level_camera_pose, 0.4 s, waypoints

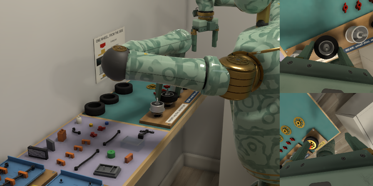R 275 428 1664, 0 100 0, 81 0 58, 110. L 91 502 1285, -13 97 23, 87 0 49, 71. Camera 558, -1 36 93, 100 1 0
R569607666500600500581500558110 L523626571487597523587500549071

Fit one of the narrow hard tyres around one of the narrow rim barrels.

L523625571487597523587500549082
